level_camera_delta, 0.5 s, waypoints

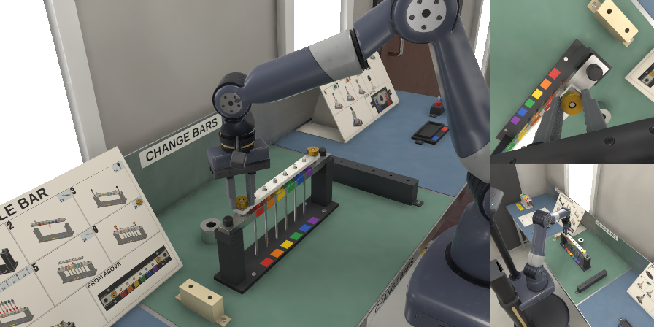R -38 529 831, 0 100 0, -95 0 -32, 27. Base. Camera 712, -3 47 88, 100 6 0

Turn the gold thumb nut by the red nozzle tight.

R500500500500510501473 B500500500
